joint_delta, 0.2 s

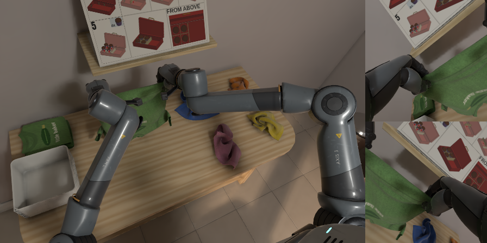R joints 118 49 -114 93 65 -45 86, 732 -51 1100, 26 1 -97, 97 2 26, 0, tips 16 42 122, 24 58 124, 6 60 125, -13 53 121. L joints 61 45 -37 93 35 -77 47, 736 165 1110, 28 -1 -96, -96 0 -28, 0, tips 18 -42 122, 25 -59 125, 6 -58 124, -13 -53 121. Torso joints 618. Base. Camera 175 228 1757, 48 -33 -81, -45 -89 10

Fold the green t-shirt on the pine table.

R504502504500508496492499t505530484i498480491m500489495r500500500 L506500501500501494498499t504470484i498522491m500511495r500500500
